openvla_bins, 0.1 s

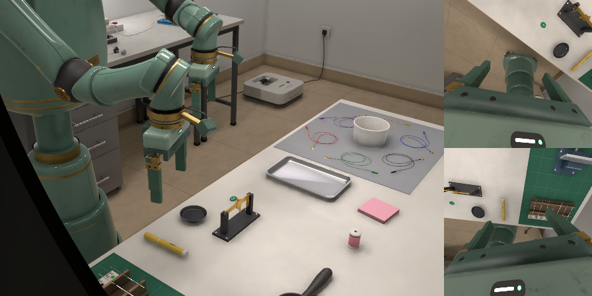R -100 60 970, -2 88 47, -30 44 -85, 110. L -46 -113 1342, -2 88 47, -29 45 -85, 110. Camera 756, 1 -88 -47

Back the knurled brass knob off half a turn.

128 134 131 128 128 128 255 128 133 132 128 128 128 255
